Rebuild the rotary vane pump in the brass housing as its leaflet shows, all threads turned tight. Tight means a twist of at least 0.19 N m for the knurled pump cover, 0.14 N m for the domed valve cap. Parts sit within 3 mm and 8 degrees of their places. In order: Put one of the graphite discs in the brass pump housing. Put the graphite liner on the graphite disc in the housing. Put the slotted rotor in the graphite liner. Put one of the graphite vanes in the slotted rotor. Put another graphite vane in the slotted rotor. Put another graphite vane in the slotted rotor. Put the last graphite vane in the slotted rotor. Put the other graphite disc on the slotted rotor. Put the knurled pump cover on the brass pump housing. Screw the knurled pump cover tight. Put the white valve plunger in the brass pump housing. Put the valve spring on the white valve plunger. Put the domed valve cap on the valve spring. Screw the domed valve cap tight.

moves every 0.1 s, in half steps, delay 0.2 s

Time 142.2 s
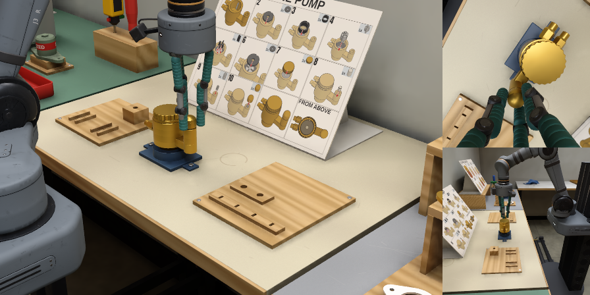C526 R480634550500600500450500587025e432540521

R502498501501604498500
R502498501500606500500
R502498501500604500500
R502498501500604500500
R502498501500606500500
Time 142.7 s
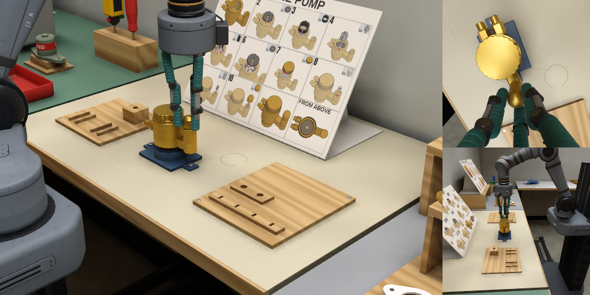C526 R480634550500600500546500589025e431541521

R502498501500606500500
R502498501500604500500
R502498501500604500500
R502498501500606500500
R502498501500598500500
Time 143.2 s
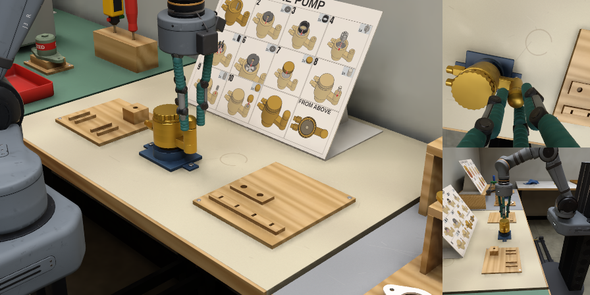C526 R480634550500600501600500501025e431542521

R502496501500562500500
R502496501500522500500
hold
hold
R502496501500498500510
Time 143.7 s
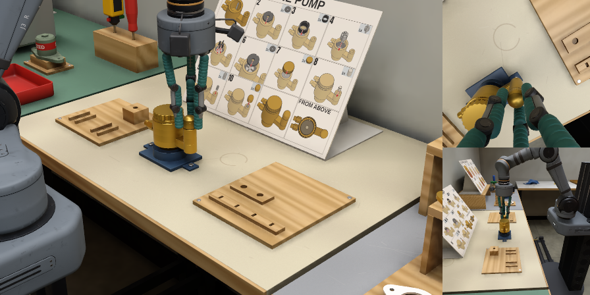C526 R480634550500600500579500438025e431542521

R502496501500498500506
hold
hold
R498502499500492500500
R498502499500456500500e496508499
